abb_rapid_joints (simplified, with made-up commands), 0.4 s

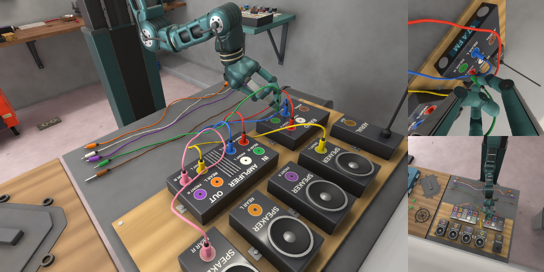R joints -10 8 102 4 -100 -7, 538 113 107, 72 28 -63, 61 17 77, 19, tips 0 29 107, 10 6 152, -11 6 152. Torso joints 747. Base. Camera 851 -366 436, -63 48 -61, 65 76 -8
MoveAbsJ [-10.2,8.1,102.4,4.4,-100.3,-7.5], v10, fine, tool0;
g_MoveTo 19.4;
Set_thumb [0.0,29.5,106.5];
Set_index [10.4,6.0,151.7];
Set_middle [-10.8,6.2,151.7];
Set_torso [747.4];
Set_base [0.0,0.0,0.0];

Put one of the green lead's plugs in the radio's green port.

MoveAbsJ [-10.8,7.7,101.4,2.7,-98.4,-8.3], v20, fine, tool0;
g_MoveTo 4.7;
Set_thumb [0.0,29.5,106.1];
Set_index [-2.6,-1.0,144.4];
Set_middle [2.3,-0.8,144.4];
Set_base [-0.1,0.0,0.0];
